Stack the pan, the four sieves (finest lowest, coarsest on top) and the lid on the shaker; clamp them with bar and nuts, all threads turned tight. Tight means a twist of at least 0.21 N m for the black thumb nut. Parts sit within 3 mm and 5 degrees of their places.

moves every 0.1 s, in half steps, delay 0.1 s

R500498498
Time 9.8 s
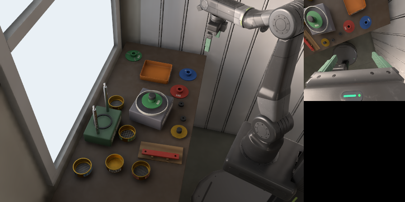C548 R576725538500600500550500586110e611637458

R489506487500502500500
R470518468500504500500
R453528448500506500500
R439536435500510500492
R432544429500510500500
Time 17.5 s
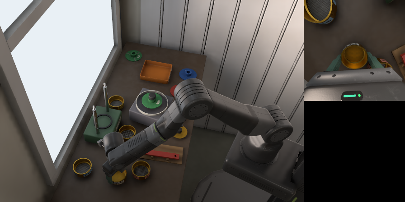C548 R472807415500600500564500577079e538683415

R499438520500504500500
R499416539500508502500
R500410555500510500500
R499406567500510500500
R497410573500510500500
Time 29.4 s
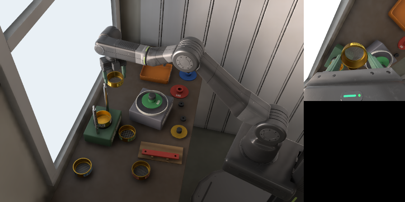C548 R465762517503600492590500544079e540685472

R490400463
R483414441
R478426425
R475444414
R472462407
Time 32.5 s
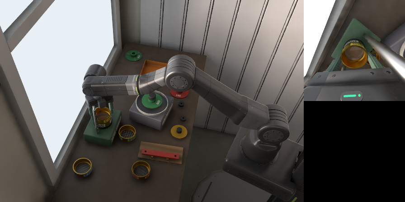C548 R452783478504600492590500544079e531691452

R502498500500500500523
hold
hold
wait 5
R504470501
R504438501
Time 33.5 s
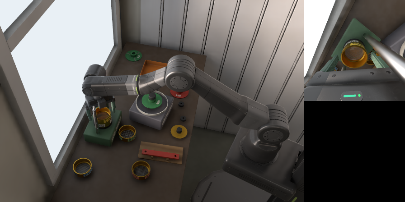C548 R452783478504600492590500544102e532690452

R502408499
R501398496
R497392485
R493398468
R484412445502500500500
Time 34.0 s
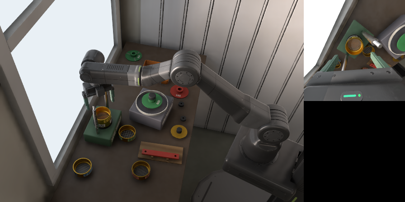C548 R451758476503600492590500544102e536682450

R478428427
R475450412503500503500
R473466405503500503500
R470476401503500503500
R468486400504500501500
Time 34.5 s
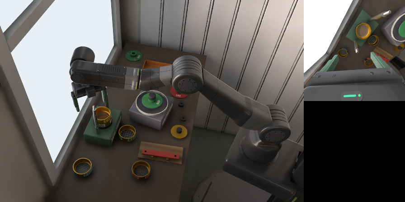C548 R444743454502600495590500544102e534685437

R470496399504500501500
R472508401503500503500
R475532412503500503500
R479560430503500503500
R486584454
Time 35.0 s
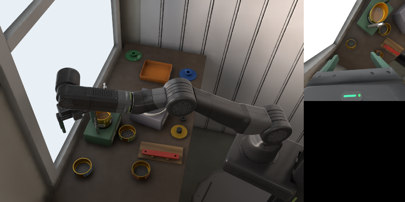C548 R436747429501600499590500544102e527698424

R494596474
R500606492
R502608499
R502606500
R502604500
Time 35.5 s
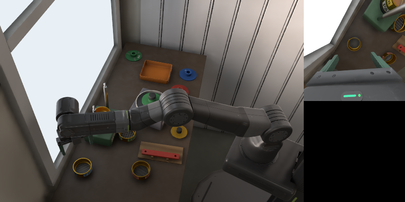C548 R434775424500600500590500544102e525703422

R502598500
R504586501
R504566501
R502544500
R502520500
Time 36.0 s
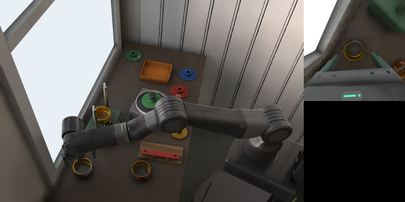C548 R434798424500600500590500544102e523712421

hold
hold
hold
R502514500
R502532500502500500500
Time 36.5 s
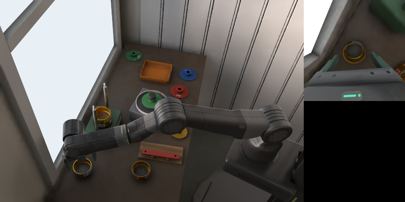C548 R434799424500600500590500544102e523712421

R502536500
R502526500
R502514500
R502504500
hold
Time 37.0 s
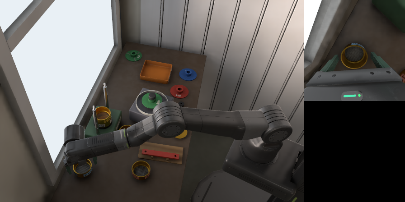C548 R434807424500600501590500544102e521717421

hold
R502498500500500500464
hold
hold
hold
hold
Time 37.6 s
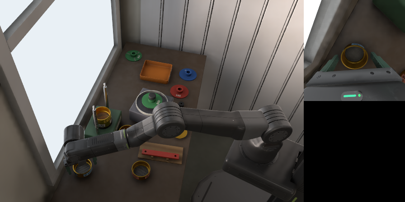C548 R434807423500600501590499544083e521717421

hold
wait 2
R502468500
R502436500
R504406501
R504396501
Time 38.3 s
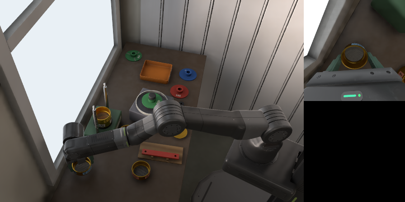C548 R434799423500600501590500544079e523711421

R502388500
R502388500
R504388501
R505388505
R509390516
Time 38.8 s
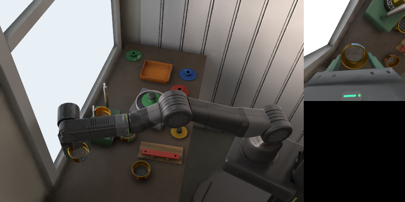C548 R434770424500600501590500544079e527701422

R512394529
R518402547
R522414563
R529430579
R533444590
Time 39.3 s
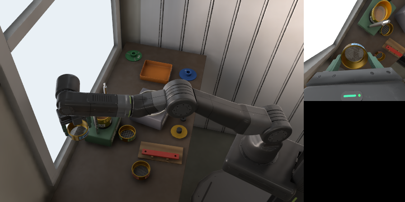C548 R437746433500600500590500544079e529693427

R533454596
R535460598
R535466598
R535472598
R534492594
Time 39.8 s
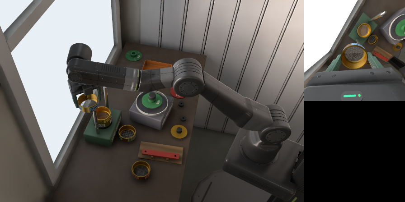C548 R445735458500600500590500544079e536681439

R530520585
R524554563
R515582542
R510598521
R504604507
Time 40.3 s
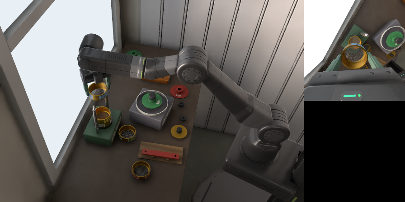C548 R451747478500600500590500544079e539678449

R504598501
R502588500
R502566500
R504544501
R504518501
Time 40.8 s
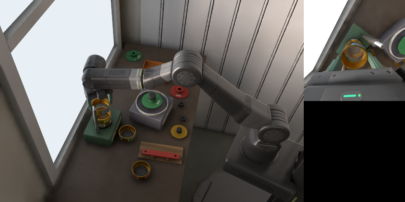C548 R451770478500600501590499544079e535683450

R502504500
hold
hold
R504504501
R504510501
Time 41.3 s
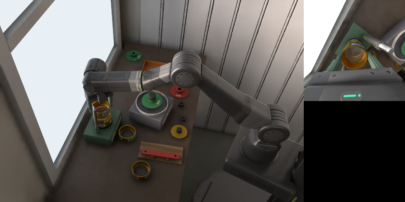C548 R452772478500600501590499544079e535684450

R502512500498498501500
R502512500
R502512500500500500500
R502512500
hold
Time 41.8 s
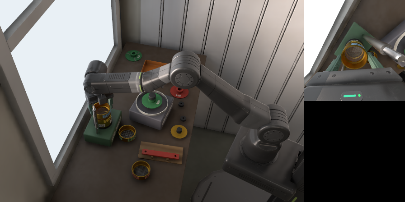C548 R452776478500600500590500544079e534685450

R504500501
hold
hold
R502498500500500500523
hold
hold
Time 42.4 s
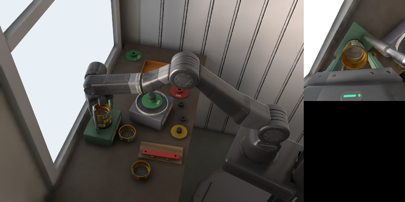C548 R452776478500600500590500544079e534685450

hold
hold
hold
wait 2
R502470500
R504440501
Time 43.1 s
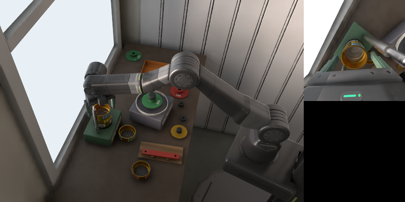C548 R452775478500600500590500544102e534685450

R504412499
R504400499
R511394496
R523400491
R541418483
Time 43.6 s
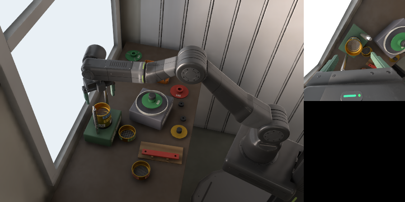C548 R454750477500600500590500544102e541675449

R557442474
R574476464
R584506456
R582530445
R572544439
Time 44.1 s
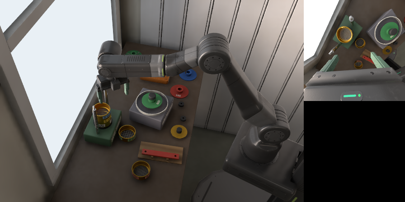C548 R470744468500600500590500544102e554661444

R560554434
R553560432
R543564428
R539566427
R537568429
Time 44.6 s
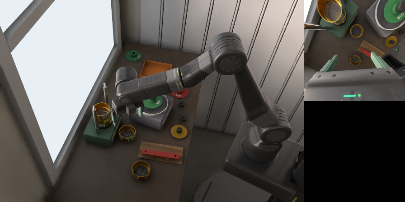C548 R485762448500600500590500544102e562654435

R535568428
R535568428
R535568430
R534572434
R530576439
